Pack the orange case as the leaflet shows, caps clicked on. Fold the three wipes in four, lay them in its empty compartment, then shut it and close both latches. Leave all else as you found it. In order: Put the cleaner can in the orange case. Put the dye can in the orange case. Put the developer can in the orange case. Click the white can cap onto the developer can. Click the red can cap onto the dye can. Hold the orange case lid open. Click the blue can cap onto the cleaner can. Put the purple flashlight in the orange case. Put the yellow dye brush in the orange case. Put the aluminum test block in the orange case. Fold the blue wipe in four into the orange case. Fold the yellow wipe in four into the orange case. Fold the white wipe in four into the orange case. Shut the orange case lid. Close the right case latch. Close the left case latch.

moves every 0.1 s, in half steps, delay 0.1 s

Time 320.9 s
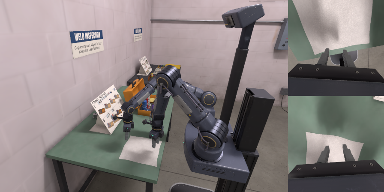C524 R469685479495600498499502600039e529588519 L519686462499600501550500587040e525557426

R501520492500532494500 L506520513500468500500
R500522494502530494500 L507522511498470499500
R503530497501518496500 L506528506498482499500
R503538499 L504538501
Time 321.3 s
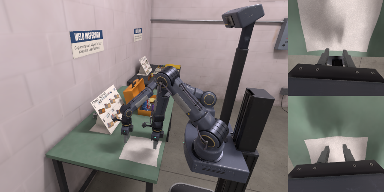C524 R469690478500600500522500597039e527592515 L519690464499600500528500596040e526559434

R502542501 L502542501
R502538501 L502540501
R503522499 L503524499
R503508499
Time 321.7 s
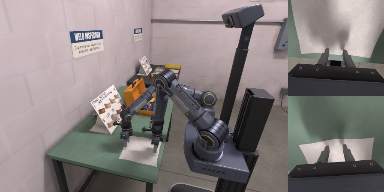C524 R469699478500600500525500597039e525598513 L520699465500600499525501597040e524566442

hold
L502498501
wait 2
R501496498
hold
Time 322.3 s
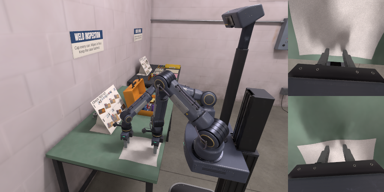C524 R469700478500600500525500597039e525599513 L520700465500600499526501597040e524566442

hold
hold
R502502501 L502502501
R502506501 L502506501
R502508501 L502508501
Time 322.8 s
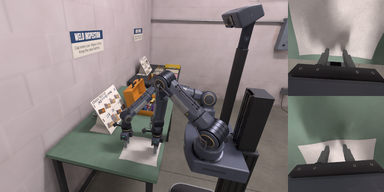C524 R469700478500600500525500597039e525599513 L520700465500600500526501597040e524567443

R502506501 L502510501
R502506501 L502510501
R502508501 L502506501
hold
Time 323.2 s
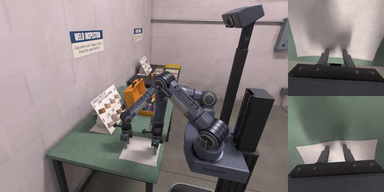C524 R469702478500600500525500597039e524600513 L520702465500600500526501597040e524568444

L503500499
hold
hold
R503500499500500500494 L503500499500500500493
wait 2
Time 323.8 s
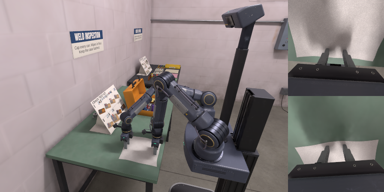C524 R469703478500600500525500597039e524600513 L520703465500600500526500597040e524569445

hold
hold
hold
R502500501500500500494 L500502500500500500495
hold
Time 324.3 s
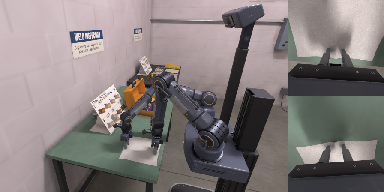C524 R469703478500600500525500597033e524600513 L520703465500600500526500597033e523569445

hold
hold
R503500499500500500495 L503500499500500500494
hold
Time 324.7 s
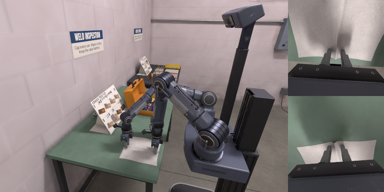C524 R469703478500600500525500597027e524600513 L520703465500600500526500597028e523569444

hold
hold
R502500501500500500494 L502502501500498500494
hold
hold
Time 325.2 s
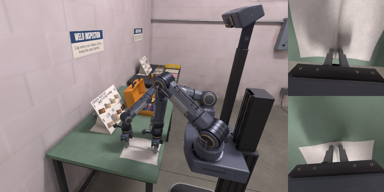C524 R469703478500600500525500597016e524600513 L520703465500600500525500597016e523569444

hold
R501500498500500500494 L501500498500502500494
hold
hold
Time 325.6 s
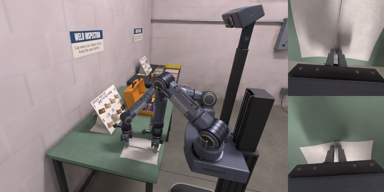C524 R469703478500600500525500597010e524601513 L520703465500600500526500597011e523569444

hold
R502500501500500500497 L502502501499498502497
hold
L503500499500500500500
hold
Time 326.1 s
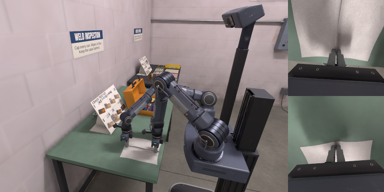C524 R469703478500600500525500597005e524601513 L520703465500600500525501597005e523569445

R503500499500500500497 L502502501500500500497
hold
hold
hold
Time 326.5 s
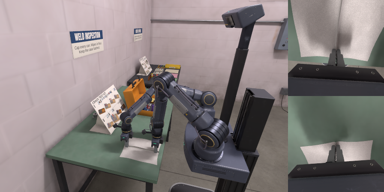C524 R469703478500600500525500597002e524601513 L520703465500600500525500597002e523569444

hold
R502500501500500500504 L500500500500500500504
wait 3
L503502499
R503500499
hold
hold
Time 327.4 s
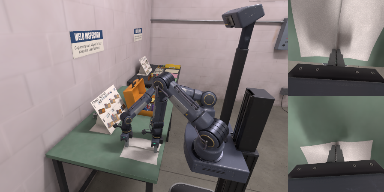C524 R469703478500600500525500597002e524601513 L520703465500600500525500597002e523569444

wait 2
R503492499 L503494499
R503484499 L503484499
R500476500 L502478501
R500472500 L502474501
R503470499 L502472501
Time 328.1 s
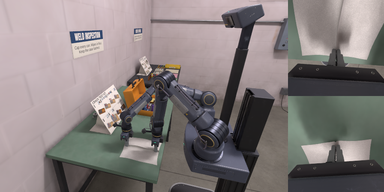C524 R469701478501600500525500597002e525599513 L520701465500600500525500597002e524567442

R503468499 L501468498
R503464499 L503466499
R501462498 L503464499
R503460499e506484508 L502462501
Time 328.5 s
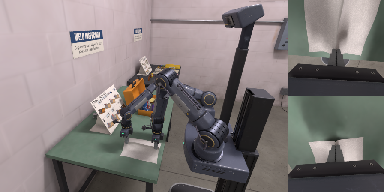C524 R469693478500600500525500597002e526594514 L520694465500600500525500597002e525562437

R502460501 L500460500e504478465
R501460503 L500460500e505480463
R500460500 L503460499e508480467
R501462498 L501462498
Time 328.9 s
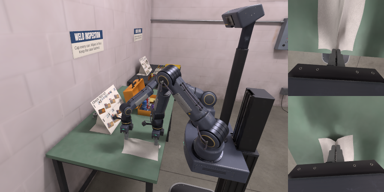C524 R469686478500600500525500597002e528590515 L520686465500600500525500597002e527557430

R501460498 L498462499
R498462499 L498464499
R496462501 L496464501
R494464500 L494464500
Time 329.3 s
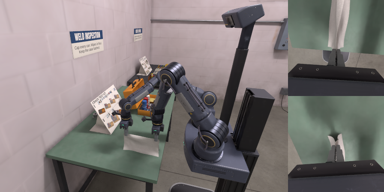C524 R468677478500600500525500597002e529585515 L519677465500600500525500597002e530552424

R492466497 L492464497
R492464497 L492464497
R492466497 L492468499
R496478499 L497480501
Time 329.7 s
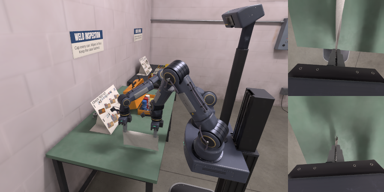C524 R467669478501600500525500597002e530583515 L517669465500600500525500597002e532549418

hold
hold
hold
hold
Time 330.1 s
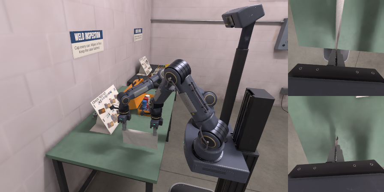C524 R466666477501600500525500597002e530582514 L517667465500600500525500597002e533548417

hold
R502500501
hold
R504500501
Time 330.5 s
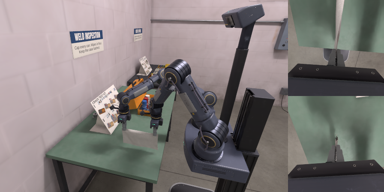C524 R466667478501600500525500597002e530582514 L517667465500600500525500597002e533548417

hold
hold
hold
hold
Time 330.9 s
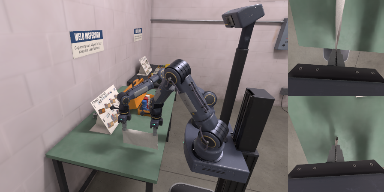C524 R466667478501600500525500597002e530582514 L517667465500600500525500597002e533548417

hold
hold
R503508503497500503500 L503508503497500503500
R504518508492500504500 L504518506492500504500
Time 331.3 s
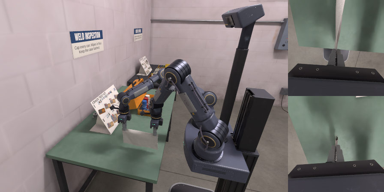C524 R466667478500600500525500597002e530582514 L517667465500600499525501597002e533548417

R504522512490500503500 L505522510490502503500
R506520513490500503500 L504522514490500503500
R507522515490500503500 L507524517490500503500
R508522520490500503500 L508522520490500503500
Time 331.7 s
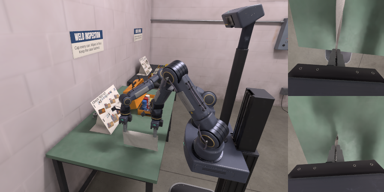C524 R467672480498600493525508597002e531583519 L517672468498600492525508596002e532551425

R507522522490500503500 L508522520490500503500
R508522524490500503500 L509522522490500503500
R508522524490500503500 L508522524490500503500
R510522525490500503500 L508524526490500503500
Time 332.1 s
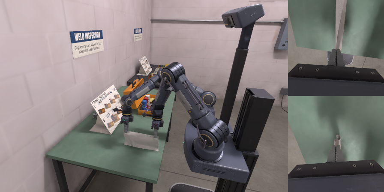C524 R468677485496599487525514596002e532585526 L518677472496599486525515596002e532555436

R508522524490500503500e507522541 L508524524492500504500
R508522524490500503500 L508524524492500504500
R509522522489500502500 L508522524490500503500
R508522524490500503500 L508522524490500503500
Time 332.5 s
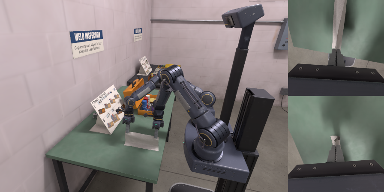C524 R469683491494597478524522594002e534588535 L520683478494597478524523594002e533560446

R508522524490500503500 L508522524491500501500
R509522522490500503500 L509522522491500501500
R508524524490500503500 L508522524490500503500
R508524524491500501500 L508522524490500503500
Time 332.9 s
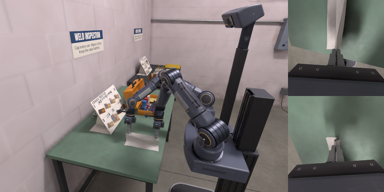C524 R471687496492596472524529593002e536592543 L521687483493596472524529593002e534567455

R508524524491500501500 L508524524492500504500e502538535
R507522522490500503500 L509524522492500504500
R509522522490500503500 L507522522490500503500
R508522524490500503500 L507522522490500503500
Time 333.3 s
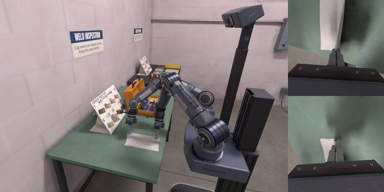C524 R472693502491593464523537590002e539597549 L523693489491593464523537590002e536574463

R507520522490500503500 L507520522490502503500
R507518522490500503500 L507520522490500503500
R508516520490500503500 L506516519492500504500
R507512517490500503500 L507514517492500504500
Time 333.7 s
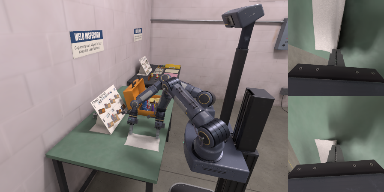C524 R474698508489590457522544587002e542603556 L524698495489590457522544587002e538583470

R505510515492500504500 L505510515491500501500
R506508513493500502500 L506508513491500501500
R504504506 L504504508
R504500501497500501500
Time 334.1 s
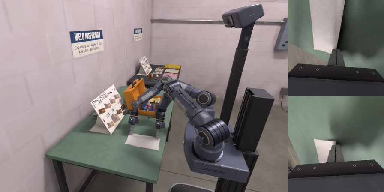C524 R475701511488587452522549584002e545608560 L525701498488587452522550584002e541590475

R501498498
hold
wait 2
R501498496 L501500496
R499498496
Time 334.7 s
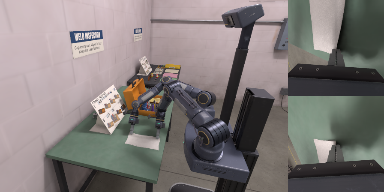C524 R475701511487587451521550584002e546609561 L525701498488587452522550584002e541590475

L499498496
R501498496
hold
hold
hold
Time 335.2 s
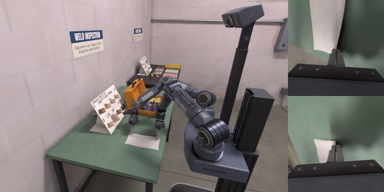C524 R474701511487587452521550584002e545609561 L525701498487587452522550584002e541590475

R502494501500500500515 L502496501499500502515
R501490503500500500528 L503492503499500502528
R503486503 L503488503500500500500
R503484503 L503484503
R504482508 L504480508
